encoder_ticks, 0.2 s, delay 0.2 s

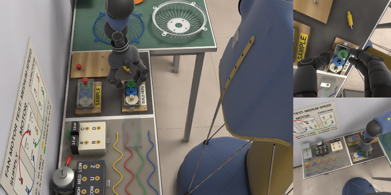R joints 125 20 -126 131 -51 18 -10, 507 -50 52, -14 -1 -99, -90 -42 13, 43, tips 0 -35 177, 15 30 178, -15 31 178. Torso joints 561. Base. Camera 403 841 1093, 3 -62 -79, -100 -5 0
3468,2275,614,3544,1463,2257,1931,43,0,-35,177,15,30,178,-15,31,178,561,0,0,2048

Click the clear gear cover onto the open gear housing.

3470,2276,616,3544,1462,2261,1931,40,0,-32,176,15,31,178,-15,31,178,561,0,0,2048
